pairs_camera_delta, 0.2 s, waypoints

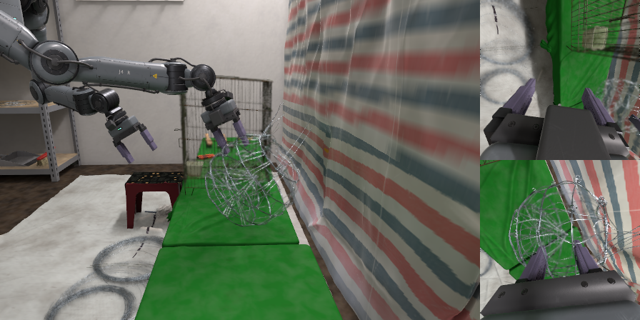R -13 -42 974, 43 88 21, 88 -35 -34, 53. L -343 -25 1177, 50 83 26, 86 -42 -30, 94. Base. Camera 503, 0 -96 -28

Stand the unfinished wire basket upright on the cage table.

R: position x=-6 y=-5 z=+48 rotation rx=+0.0 ry=-2.4 rz=-4.9 grip=-6 | L: position x=+1 y=+0 z=+0 rotation rx=-0.1 ry=-0.1 rz=+0.1 | base forward=+0 left=+0 turn_left=+0.0
